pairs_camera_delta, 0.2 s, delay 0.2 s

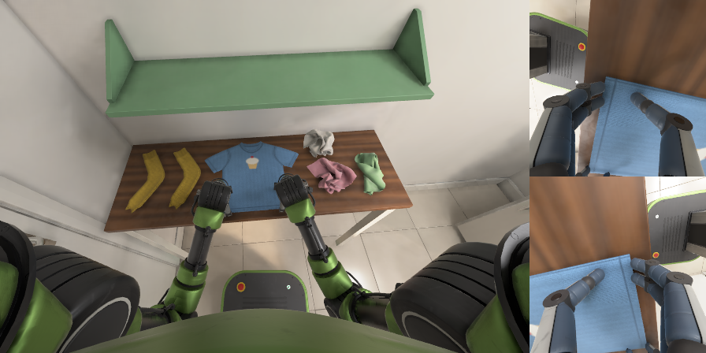R 77 97 772, 0 52 85, -6 85 -52, 35, tips 0 -27 145, 12 26 147, -12 26 147. L -152 113 761, 0 53 85, -22 -83 51, 35, tips 0 26 145, 12 -25 147, -12 -25 147. Base. Camera 1531, 0 -52 -85

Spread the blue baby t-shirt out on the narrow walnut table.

R: position x=+0 y=+3 z=+6 rotation rx=+0.2 ry=+0.0 rz=+0.1 grip=+1 thumb thumb_x=+0 thumb_y=+0 thumb_z=+0 index index_x=+0 index_y=+0 index_z=+0 middle middle_x=+0 middle_y=+0 middle_z=+0 | L: position x=+0 y=+3 z=+6 rotation rx=+0.1 ry=+0.0 rz=-0.1 grip=+2 thumb thumb_x=+0 thumb_y=+1 thumb_z=+1 index index_x=+0 index_y=+0 index_z=+0 middle middle_x=+0 middle_y=+0 middle_z=+0
